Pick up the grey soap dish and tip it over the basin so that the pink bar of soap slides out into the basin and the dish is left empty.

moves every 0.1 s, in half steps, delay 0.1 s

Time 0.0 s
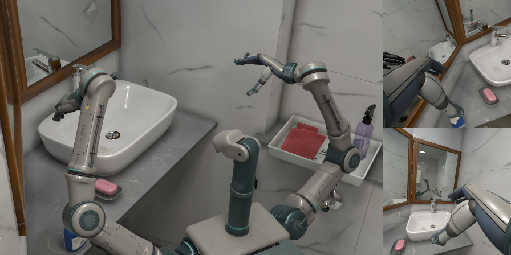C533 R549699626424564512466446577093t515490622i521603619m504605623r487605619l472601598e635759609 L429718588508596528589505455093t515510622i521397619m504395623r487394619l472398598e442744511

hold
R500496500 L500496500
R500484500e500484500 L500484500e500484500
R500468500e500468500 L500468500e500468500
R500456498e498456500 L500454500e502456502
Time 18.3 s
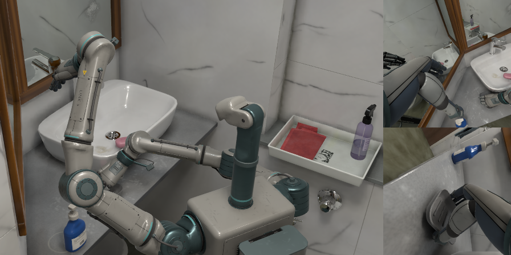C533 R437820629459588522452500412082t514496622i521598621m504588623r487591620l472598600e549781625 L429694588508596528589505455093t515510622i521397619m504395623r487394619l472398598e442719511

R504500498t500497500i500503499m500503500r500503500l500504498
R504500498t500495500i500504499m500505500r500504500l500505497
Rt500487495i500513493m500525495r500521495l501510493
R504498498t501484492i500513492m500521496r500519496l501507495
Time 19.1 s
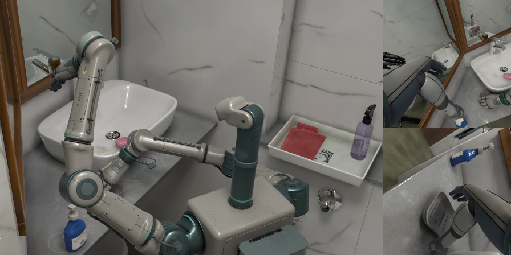C533 R439816628459588523452500412093t515481617i521612615m504612619r487613616l472608594e551781626 L429694588508596528589505455093t515510622i521397619m504395623r487394619l472398598e442719512

R525418485t500501501e523466517
R527412484500500500500e523466515
R525418485e519464513
R523428487t500501500e515464511
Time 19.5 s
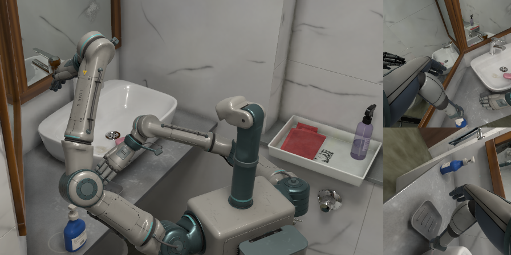C533 R445798625459588523452501412093t515482619i521611615m504612619r487613616l472608594e556774630 L429693588508596528589505455093t515510622i521397619m504395623r487394619l472398598e442719511

R517448491e510474507 Le500500500
R510466495e506486502
R504484496
hold
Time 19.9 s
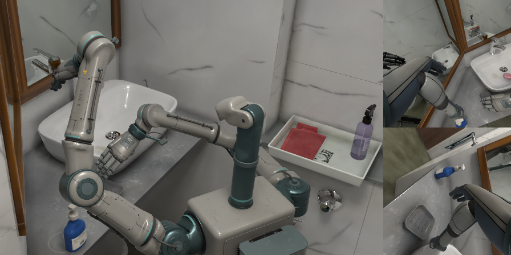C533 R448788623459588523452501412093t515483619i521611615m504612619r487613616l472608594e559768632 L429693588508596528589506455093t515510622i521397619m504395623r487394619l472398598e442719512

hold
hold
hold
hold
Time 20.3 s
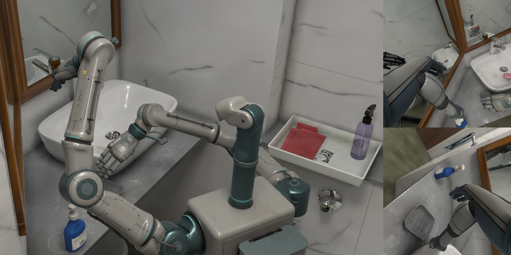C533 R448788623459588523452501412093t515483619i521611615m504612619r487613616l472608594e559768632 L429694588508596528589505455093t515510622i521397619m504395623r487394619l472398598e442719512

hold
hold
hold
hold
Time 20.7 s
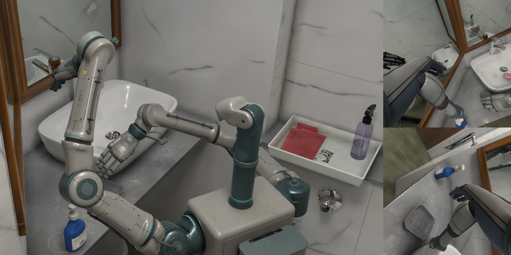C533 R448788623459588523452501412093t515483619i521611615m504612619r487613616l472608594e559768632 L429693588508596528589505455093t515510622i521397619m504395623r487394619l472398598e442719512

hold
hold
hold
hold
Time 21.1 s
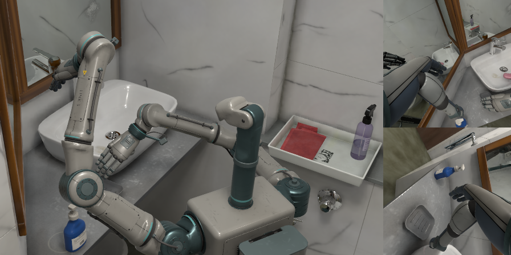C533 R448788623459588523452501412093t515483619i521611615m504612619r487613616l472608594e559768632 L429693588508596528589505455093t515510622i521397619m504395623r487394619l472398598e442719512

done
